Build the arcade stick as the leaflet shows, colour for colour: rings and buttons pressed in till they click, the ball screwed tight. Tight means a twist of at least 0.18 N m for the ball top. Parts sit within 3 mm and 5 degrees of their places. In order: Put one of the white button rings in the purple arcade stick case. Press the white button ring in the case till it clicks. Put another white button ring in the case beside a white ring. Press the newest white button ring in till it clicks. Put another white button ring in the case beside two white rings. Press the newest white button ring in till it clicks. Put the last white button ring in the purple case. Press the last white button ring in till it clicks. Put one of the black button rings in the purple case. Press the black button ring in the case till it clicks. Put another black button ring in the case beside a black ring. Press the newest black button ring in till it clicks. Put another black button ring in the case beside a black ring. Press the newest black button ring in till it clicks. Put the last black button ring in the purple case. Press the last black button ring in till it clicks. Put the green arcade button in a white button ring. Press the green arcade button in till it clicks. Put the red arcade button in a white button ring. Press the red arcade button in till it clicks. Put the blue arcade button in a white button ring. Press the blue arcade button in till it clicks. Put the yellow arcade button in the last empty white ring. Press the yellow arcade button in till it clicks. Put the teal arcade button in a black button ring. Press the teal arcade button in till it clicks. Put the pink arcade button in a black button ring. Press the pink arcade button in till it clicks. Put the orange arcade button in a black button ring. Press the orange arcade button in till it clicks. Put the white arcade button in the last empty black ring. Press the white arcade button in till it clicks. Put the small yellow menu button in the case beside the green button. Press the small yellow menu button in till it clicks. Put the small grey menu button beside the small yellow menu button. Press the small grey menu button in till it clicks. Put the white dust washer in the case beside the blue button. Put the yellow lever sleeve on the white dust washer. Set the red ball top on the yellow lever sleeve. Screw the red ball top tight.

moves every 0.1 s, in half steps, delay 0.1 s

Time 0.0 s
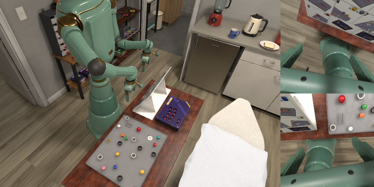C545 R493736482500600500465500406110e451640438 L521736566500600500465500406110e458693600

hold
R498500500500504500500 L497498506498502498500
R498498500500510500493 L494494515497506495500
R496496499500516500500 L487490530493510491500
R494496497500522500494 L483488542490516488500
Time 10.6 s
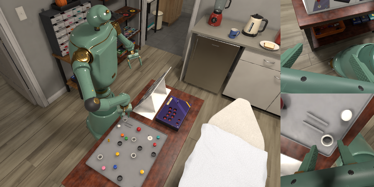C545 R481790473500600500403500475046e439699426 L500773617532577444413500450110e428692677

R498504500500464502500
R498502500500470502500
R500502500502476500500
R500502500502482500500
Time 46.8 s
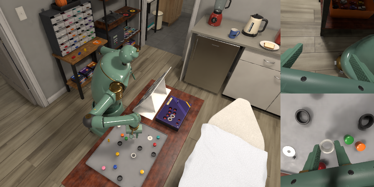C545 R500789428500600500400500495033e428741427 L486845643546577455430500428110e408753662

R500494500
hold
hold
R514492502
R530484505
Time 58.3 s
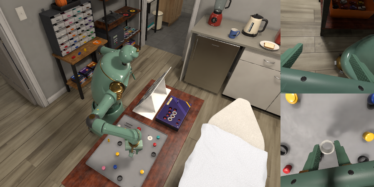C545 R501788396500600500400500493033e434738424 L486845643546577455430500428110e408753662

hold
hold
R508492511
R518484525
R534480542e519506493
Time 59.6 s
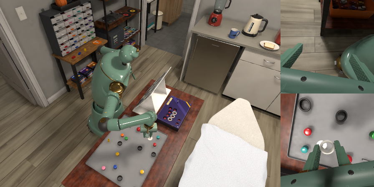C545 R526780426499600500400499493033e456740419 L486845643546577455430500428110e408753662

R570496584502498498500
R570496584
R570496582
R570498582e595502525
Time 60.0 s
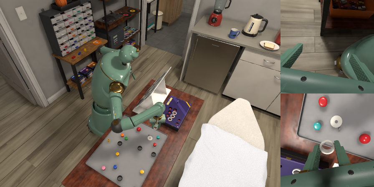C545 R541779445499600500400499493033e477743420 L486845643546577455430500428110e408753662

R570500584
R570502584
R568504582
R570506584
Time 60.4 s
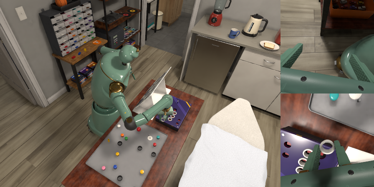C545 R557779463499600500400499493033e498744426 L486845643546577455430500428110e408753662

R570508584500498498500
R570510582
R568512580e571496566
R561512572
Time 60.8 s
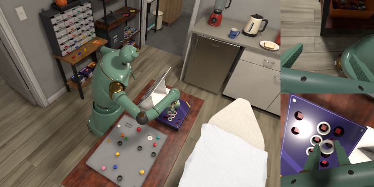C545 R572780481499600500400499492033e516745439 L486845643546577455430500428110e408753662

R553512561
R538512542
R524508526
R512504512
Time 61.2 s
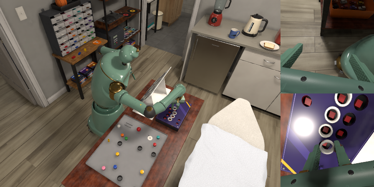C545 R583783494499600500400499492033e527744452 L486845643546577455430500428110e408753662

R503502505500500498500
hold
R498498498
hold
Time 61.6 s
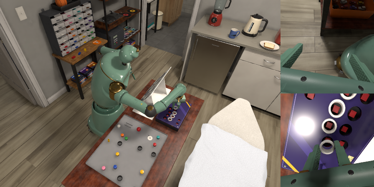C545 R585784496500600500400500492033e528745453 L486845643546577455430500428110e408753662

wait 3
R498498500
hold
hold
R498508500
R498516500
R498516498
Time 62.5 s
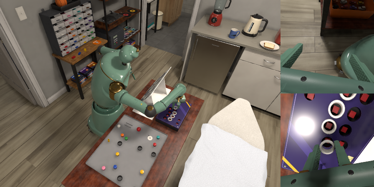C545 R585784496500600500400500492033e528745453 L486845643546577455430500428110e408753662

R500512500
R500510500
R500508500
R498504500
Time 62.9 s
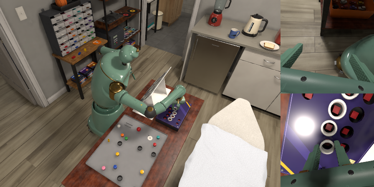C545 R585788496500600500400500492033e528747453 L486845643546577455430500428110e408753662

R498502500
R498502500
hold
hold
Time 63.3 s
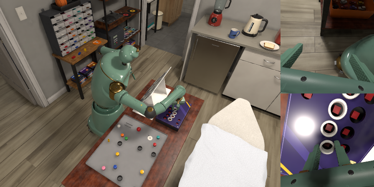C545 R585788496500600500400500492033e528748453 L486845643546577455430500428110e408753662

hold
R498498500500500500514
R498498500500500500505
hold
hold
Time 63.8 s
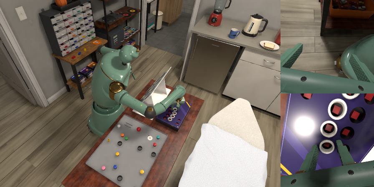C545 R584789496500600501400500492038e527748452 L486845643546577455430500428110e408753662

R500494500
R500484500
R500482502
R500488502
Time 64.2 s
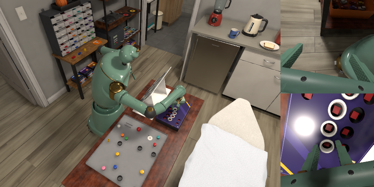C545 R585787496500600500400500492038e527747453 L486845643546577455430500428110e408753662

hold
hold
R498498500500500500478
hold
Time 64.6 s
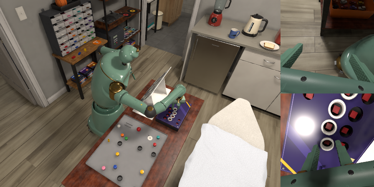C545 R585786496500600500400500492038e528746453 L486845643546577455430500428110e408753662

hold
hold
R500500500
R500506500
R500512500
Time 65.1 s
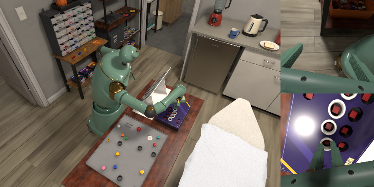C545 R585786496500600500400500492016e528746453 L486845643546577455430500428110e408753662

R498516500
R498514500
R498512500
hold
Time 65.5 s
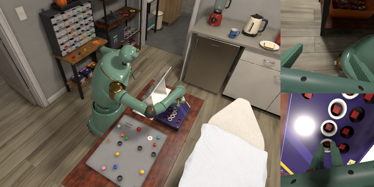C545 R585788496500600501400501492016e528747453 L486845643546577455430500428110e408753662

hold
R499498496
R494486489500504500500
R483476469500514500500
R472474449500524500500
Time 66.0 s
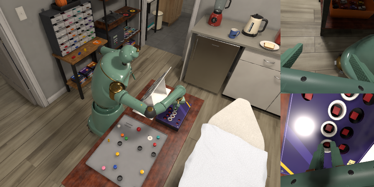C545 R584787495500600500400500493016e527746452 L486845643546577455430500428110e408753662

R468480434500530500500e463500454
R466484432500534500505e459504453
R466490434500536500500
R466492436500538500509
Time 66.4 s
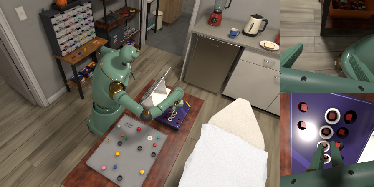C545 R578782482500600501401500514021e519746442 L486845643546577455430500428110e408753662

R469494440500538502500
R471496441500538502508
R470498445498536500500
R470498445498536500507
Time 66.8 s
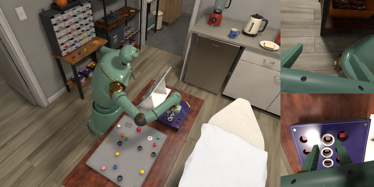C545 R571781469500600501409500541038e510746434 L486845643546577455430500428110e408753662

R472498447500536500500
R474500447500536502500
R474500449500536502500
R474500449500536500500
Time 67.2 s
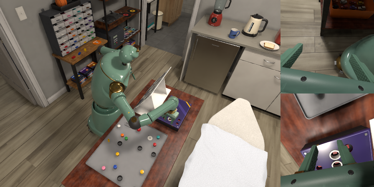C545 R565781457500600500424500565045e501746428 L486845643546577455430500428110e408753662

R472500449500536500500
R472502449500536500500
R473502451500536500500
R474502449498536500500
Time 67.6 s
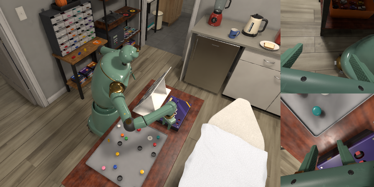C545 R559782446500600500444500583045e493747424 L486845643546577455430500428110e408753662

R474502447498536500500
R474504449500536500500
R474506447500538500500
R472506447500538500500
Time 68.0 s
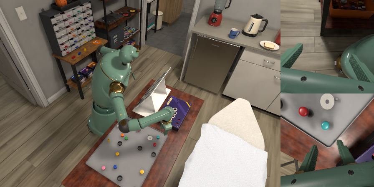C545 R554782435500600500469500595045e485747422 L486845643546577455430500428110e408753662

R472506447500536500500
R470508445498536500500
R471508443498536500500
R469510438500536500500
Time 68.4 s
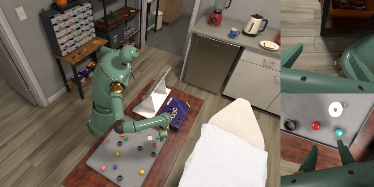C545 R548784423501600500496500600045e477746420 L486845643546577455430500428110e408753662

R468512436500536500500
R466516436500536500500
R467518438500532500500
R471516443498526500500
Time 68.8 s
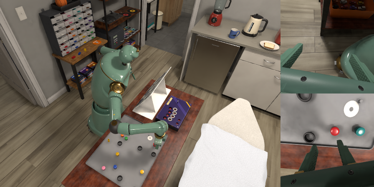C545 R541787410500600500524499597045e470745419 L486845643546577455430500428110e408753662

R477514456498520500500
R482512471498514500500
R492506485
R497500495
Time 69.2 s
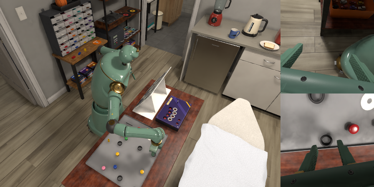C545 R536791400500600500539500592045e466743418 L486845643546577455430500428110e408753662

R500498500500500500500
hold
hold
hold
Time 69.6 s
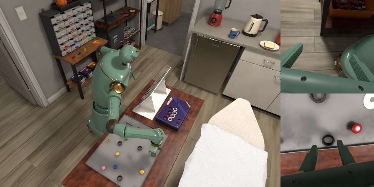C545 R536791399500600500540500592045e466744418 L486845643546577455430500428110e408753662

hold
R500500502
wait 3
R500512502
R502524502
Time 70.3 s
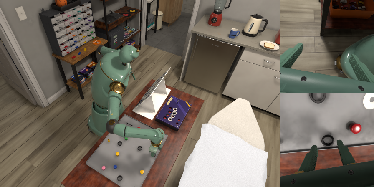C545 R536791399500600500540500592045e466744418 L486845643546577455430500428110e408753662

R502528502
R500526502
R498518502
R498512500
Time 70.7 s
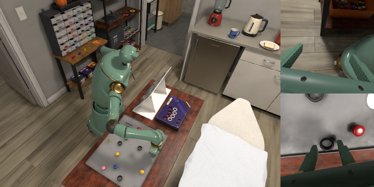C545 R536797400500600500540500592045e466744418 L486845643546577455430500428110e408753662

hold
hold
hold
R500500500500500500460
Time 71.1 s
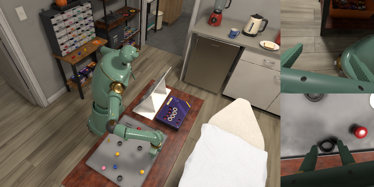C545 R536798400500600500540500592045e466744418 L486845643546577455430500428110e408753662

R500500500500500500460
R500500500500500500460
R500498500500500500490
R500494500500500500490
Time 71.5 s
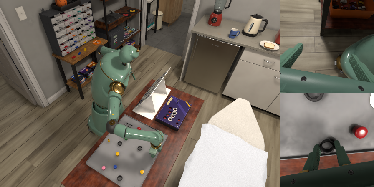C545 R536799400500600500540500592033e466744418 L486845643546577455430500428110e408753662

R500488500500500500490
R498476502
R498462502
R500458500
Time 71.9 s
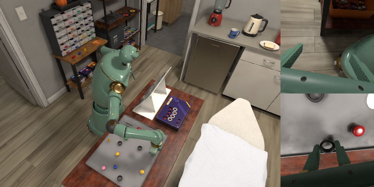C545 R536795400500600500540500592034e466744418 L486845643546577455430500428110e408753662

R500462500
R500472500
hold
hold
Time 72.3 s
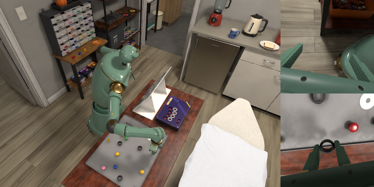C545 R536788400500600500540500592034e467743418 L486845643546577455430500428110e408753662

hold
hold
R504490513
R510480526
R517474543
